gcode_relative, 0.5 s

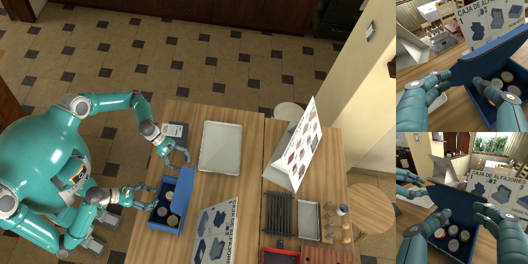R 485 50 1053, 80 49 -35, 56 -82 14, 40, tips 0 -28 146, 12 27 146, -12 29 147. L 525 257 1011, 80 -14 -59, -33 -92 -23, 39, tips 0 29 145, 12 -28 147, -12 -28 147. Base. Camera 793 -366 2356, -17 51 -84, 92 39 5

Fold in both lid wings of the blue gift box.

T1 G91 G1 X52.4 Y-45.7 Z-19.3 A-12.2 B8.3 C0.8 S39.6
T2 G91 G1 X7.6 Y1.8 Z6.1 A0.8 B0.2 C0.3 S39.6
